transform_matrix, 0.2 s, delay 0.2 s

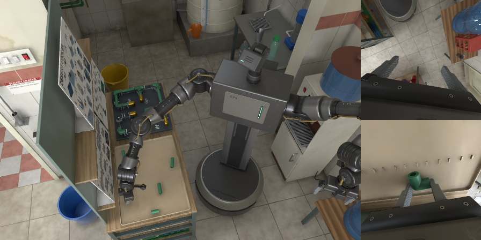R 642 -472 25, 14 -16 -98, 76 65 0, 45. L 419 446 398, 0 0 -100, 0 100 0, 110. Camera 1038 70 1549, -53 -25 -81, -38 92 -3
right matrix: -0.638 0.758 0.137 0.642 0.742 0.652 -0.158 -0.472 -0.209 0.001 -0.978 0.025; gripper: 0.045
left matrix: -1.000 0.000 0.000 0.419 0.000 1.000 0.000 0.446 0.000 0.000 -1.000 0.398; gripper: 0.110

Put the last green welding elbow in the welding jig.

right matrix: -0.638 0.758 0.137 0.640 0.741 0.652 -0.158 -0.471 -0.209 0.001 -0.978 0.031; gripper: 0.037
left matrix: -1.000 0.000 0.000 0.419 0.000 1.000 0.000 0.446 0.000 0.000 -1.000 0.399
